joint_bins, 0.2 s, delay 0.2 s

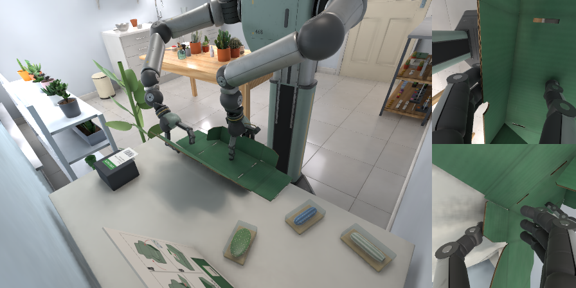R joints 75 51 -105 90 -33 23 -5, 543 -150 846, 5 68 -73, -74 51 43, 50, tips 0 -34 145, 23 33 147, 0 33 146, -23 33 146. L joints 88 13 -115 99 -67 8 -9, 393 42 835, -25 2 -97, 97 -7 -25, 70, tips 0 76 145, 23 -19 149, 0 -12 147, -23 -25 149. Torso joints 769. Base. Camera 999 487 1386, -58 -57 -58, -66 75 -9

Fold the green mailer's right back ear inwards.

121 136 142 147 126 111 182 101 128 128 128 128 128 128 128 128 128 128 128 128 128 128 128 128 128 128 128 112 128 128 128 128 128 128 128 128 128 128 128 128 128 128 128 128
